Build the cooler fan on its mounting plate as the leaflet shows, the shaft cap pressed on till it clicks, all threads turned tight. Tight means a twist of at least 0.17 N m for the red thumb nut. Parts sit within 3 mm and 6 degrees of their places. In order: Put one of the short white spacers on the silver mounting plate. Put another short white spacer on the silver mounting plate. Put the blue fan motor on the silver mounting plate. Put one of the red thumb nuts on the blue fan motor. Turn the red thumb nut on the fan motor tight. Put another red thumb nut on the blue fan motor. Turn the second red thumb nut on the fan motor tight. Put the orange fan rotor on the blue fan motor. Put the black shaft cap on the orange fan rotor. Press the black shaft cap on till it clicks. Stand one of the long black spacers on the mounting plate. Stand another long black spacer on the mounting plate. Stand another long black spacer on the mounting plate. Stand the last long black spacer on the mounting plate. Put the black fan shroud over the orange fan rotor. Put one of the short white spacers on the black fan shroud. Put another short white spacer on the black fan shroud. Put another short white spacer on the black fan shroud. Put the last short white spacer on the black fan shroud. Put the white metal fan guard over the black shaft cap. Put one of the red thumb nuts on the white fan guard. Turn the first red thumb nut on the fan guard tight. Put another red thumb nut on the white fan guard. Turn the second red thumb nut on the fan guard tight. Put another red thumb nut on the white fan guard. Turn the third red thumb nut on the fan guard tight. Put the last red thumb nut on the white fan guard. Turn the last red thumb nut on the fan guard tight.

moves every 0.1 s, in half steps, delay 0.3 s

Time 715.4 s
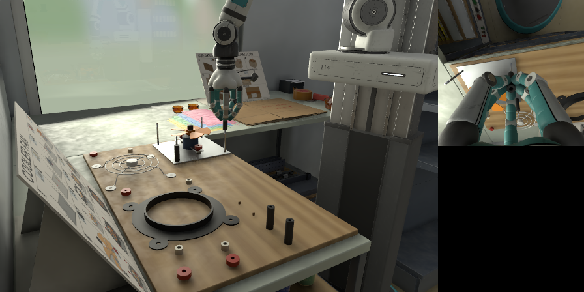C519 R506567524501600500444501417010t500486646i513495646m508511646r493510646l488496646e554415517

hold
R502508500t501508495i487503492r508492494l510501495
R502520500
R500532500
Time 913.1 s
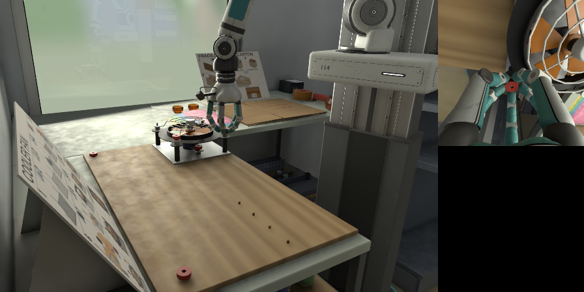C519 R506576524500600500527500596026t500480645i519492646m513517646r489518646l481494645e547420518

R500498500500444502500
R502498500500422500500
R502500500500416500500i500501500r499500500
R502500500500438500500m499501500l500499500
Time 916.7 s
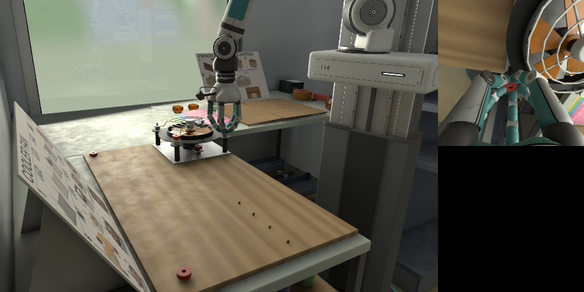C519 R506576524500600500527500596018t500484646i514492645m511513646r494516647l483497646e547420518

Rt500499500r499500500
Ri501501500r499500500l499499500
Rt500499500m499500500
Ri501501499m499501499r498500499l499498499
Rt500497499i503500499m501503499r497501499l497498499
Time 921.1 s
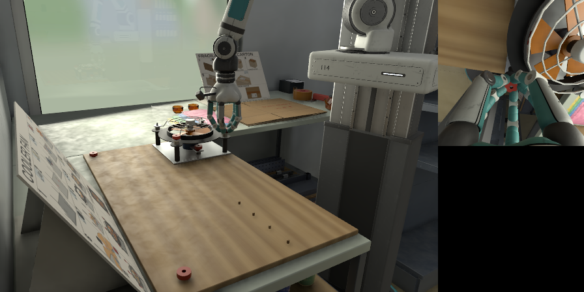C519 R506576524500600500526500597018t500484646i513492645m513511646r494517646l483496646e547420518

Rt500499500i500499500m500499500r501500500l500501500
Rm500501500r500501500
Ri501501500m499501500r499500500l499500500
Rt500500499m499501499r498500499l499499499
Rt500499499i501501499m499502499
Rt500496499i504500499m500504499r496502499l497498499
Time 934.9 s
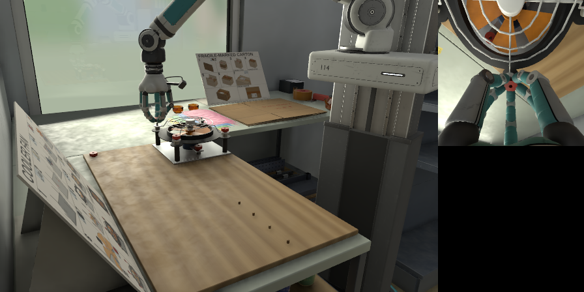C519 R448572540500600500407500464018t500483646i517494647m510514646r490514647l483494646e526446525

hold
hold
R502502500
R502506500
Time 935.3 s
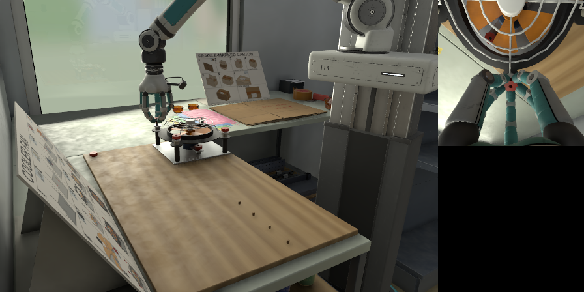C519 R448573540500600500407500464018t500483646i517494646m510514646r490514647l483494646e526446525

R502508500
R502508500
R502508500
hold
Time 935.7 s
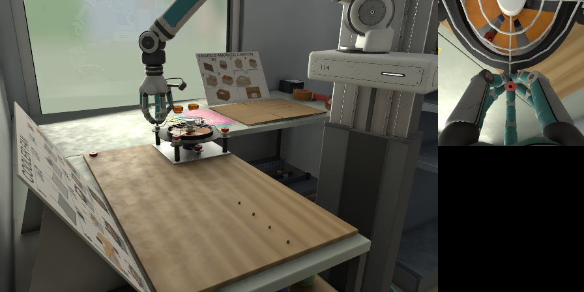C519 R448574540500600500407500464018t500483646i517494646m510514646r490514647l483494646e526447525

hold
R502500500
R502496500
R502492500
R502486500
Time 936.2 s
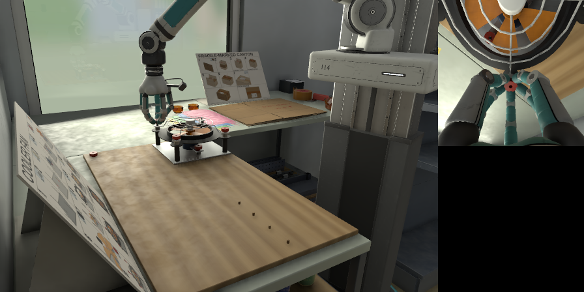C519 R448574540500600500407500464018t500483646i517494646m510514646r490514646l483494646e526448525

R504488499t500509495m495493496
R504492499
hold
hold
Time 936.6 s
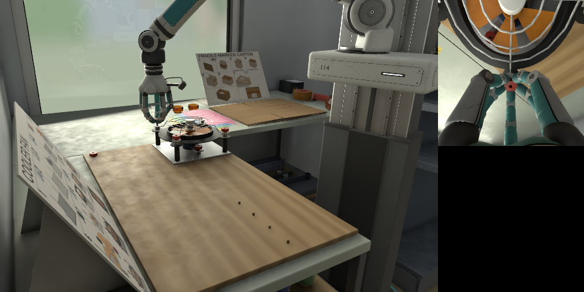C519 R448573540500600500407500464018t500483646i517494646m510514646r490514647l483494646e526447525

hold
R502500502
R502502502
R504504503
R504504501
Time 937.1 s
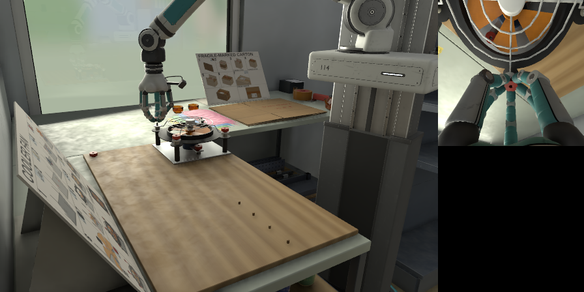C519 R448572540500600500407500464018t500483646i517494646m510514646r490514647l483494646e526446525

R502506498
R502506498
R502506500
R502508500
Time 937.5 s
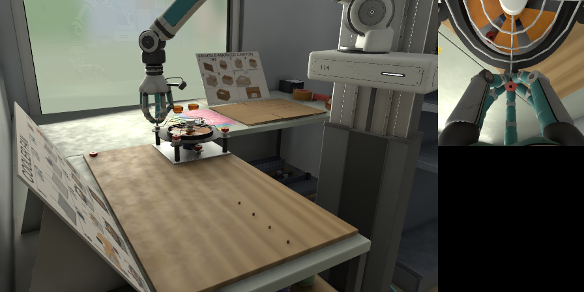C519 R448574540500600500407500464018t500483646i517494646m510514646r490514647l483494646e526447525

R502508500
hold
hold
R502502500t500508496i487503494m493493496r506491495
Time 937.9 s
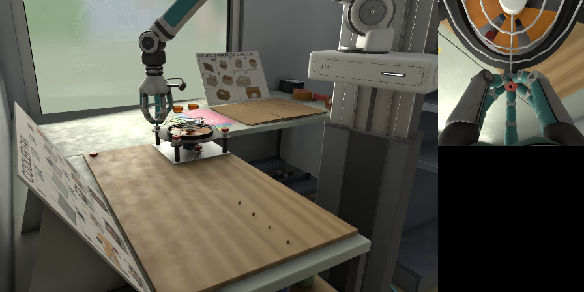C519 R448574540500600500407500464018t500483645i517494646m511514646r490514647l483494646e526448525

R502496500
R502492500
R502488500
hold
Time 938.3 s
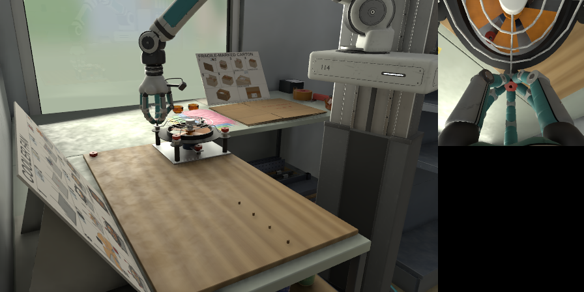C519 R448574540500600500407500464018t500483646i517494646m510514646r490514647l483494646e526447525

R504492499
hold
hold
hold
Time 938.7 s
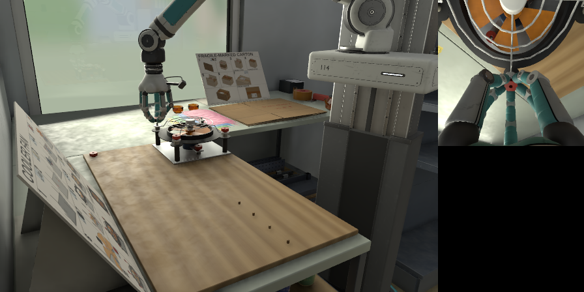C519 R448573540500600500407500464019t500483646i517494647m510514647r489514647l483494646e526447525

R503500496
R503502494
Ri486503493m494492495r508491494l513501494
R502498498
R502500500
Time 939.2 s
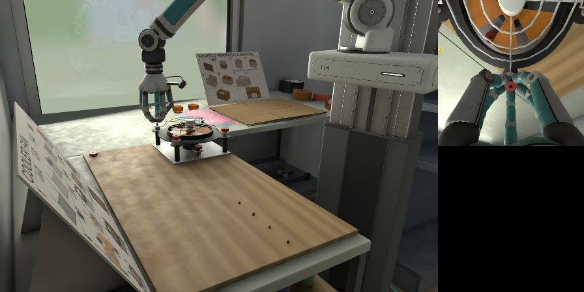C519 R448573540500600500407500464019t500483646i517494647m510514647r489514647l483494646e526446525

R502504500
R504506501
R504506501
R504508499
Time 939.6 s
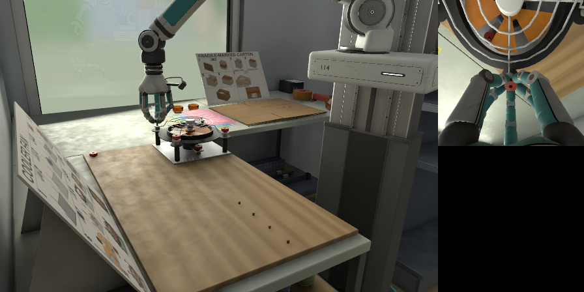C519 R448573539500600500407500464018t500483646i517495647m510514646r489514647l483494646e526447525

R504510499
R504510501
R504510501
hold
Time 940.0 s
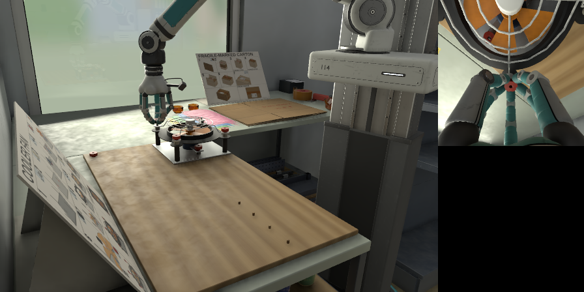C519 R448574539500600500407500464018t500483646i517495647m510514646r490514647l483494646e526447525

hold
R504504499
R504498499
R504494501
R504490501
R502490500
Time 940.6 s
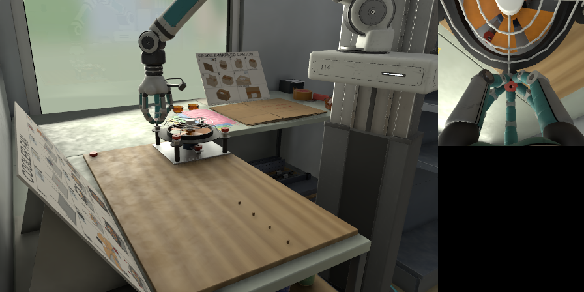C519 R448574539500600500407500464018t500483646i517495647m510514646r490514647l483494646e526447525

R502492498
Ri486502492r508492494l513502493
hold
hold
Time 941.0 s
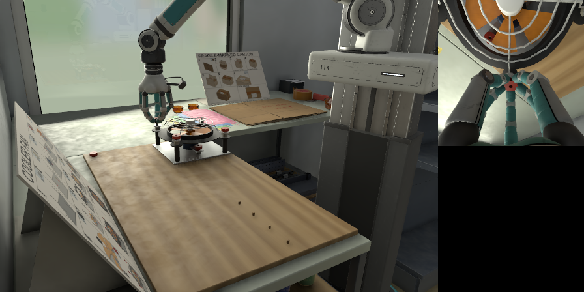C519 R448572540500600500407500464018t500483646i517495647m510514646r490514647l483494646e526446525

R506500503
R507502505
hold
hold
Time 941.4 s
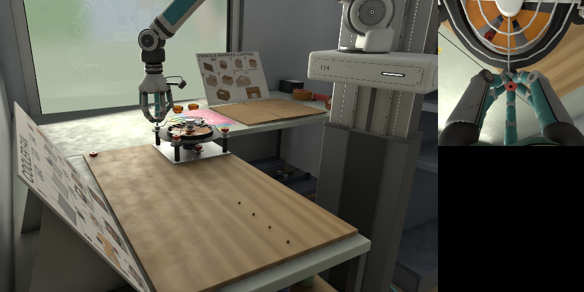C519 R448572539500600500407500464018t500483646i517494646m510514646r490514647l483494646e526446525

R502500500
R502504500
R502506500
R502506500
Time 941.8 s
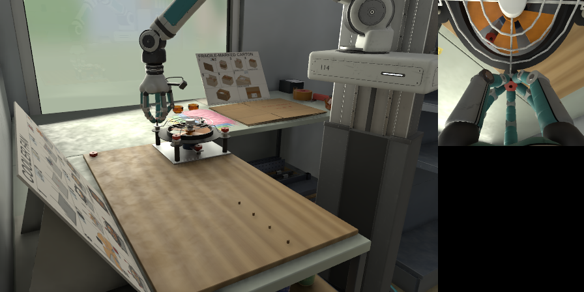C519 R448573540500600500407500464018t500483646i517494646m510514646r490514647l483494646e526446525

R502506498
R502504498
R504502501
hold
